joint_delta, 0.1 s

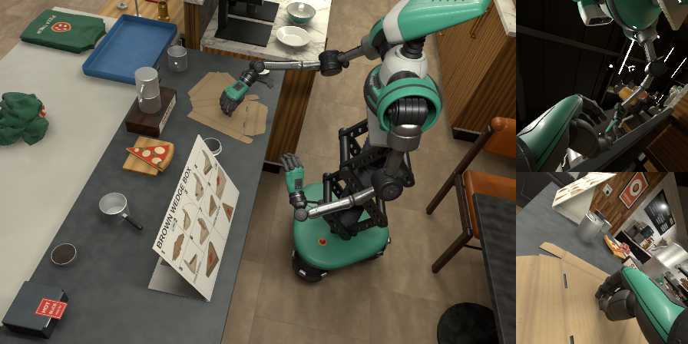R joints 43 14 -32 65 63 -52 -43, 617 -37 894, 17 22 -96, 56 78 28, 0, tips 10 48 120, 21 57 126, 4 59 126, -12 58 122, -28 60 110. L joints -7 13 12 75 133 -94 -125, 359 182 888, 50 -85 -16, 9 24 -97, 31, tips 15 -24 124, 21 -70 125, 4 -70 125, -12 -70 122, -27 -72 109. Torso joints 329. Base. Camera 482 1262 2096, -1 -64 -77, -99 -11 10

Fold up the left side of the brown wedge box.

R428528487609452502578516t510477507i500499499m500499499l500500500 L502500500499500501501499t500499500i500500500m500500500l500500500 B500500500
